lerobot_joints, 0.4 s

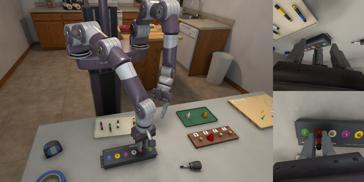R joints -14 76 13 44 0 46 -167, 585 -56 64, 1 0 -100, 2 -100 0, 21. L joints -2 42 31 99 -64 -29 10, 477 77 123, 32 -45 -83, 85 53 4, 64. Torso joints 816. Camera 955 -296 672, -72 39 -57, 45 89 3
{"right_j1.pos": -14.2, "right_j2.pos": 75.6, "right_j3.pos": 13.2, "right_j4.pos": 43.8, "right_j5.pos": 0.0, "right_j6.pos": 46.4, "right_j7.pos": -166.9, "right_grip.pos": 22, "left_j1.pos": -1.9, "left_j2.pos": 41.5, "left_j3.pos": 31.3, "left_j4.pos": 98.6, "left_j5.pos": -64.3, "left_j6.pos": -29.4, "left_j7.pos": 9.5, "left_grip.pos": 68, "t1.pos": 816.0}

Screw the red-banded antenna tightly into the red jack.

{"right_j1.pos": -14.1, "right_j2.pos": 75.7, "right_j3.pos": 13.2, "right_j4.pos": 43.7, "right_j5.pos": 0.0, "right_j6.pos": 46.5, "right_j7.pos": -167.1, "right_grip.pos": 13, "left_j1.pos": -1.9, "left_j2.pos": 41.5, "left_j3.pos": 31.3, "left_j4.pos": 98.6, "left_j5.pos": -64.3, "left_j6.pos": -29.4, "left_j7.pos": 9.5, "left_grip.pos": 68, "t1.pos": 816.0}
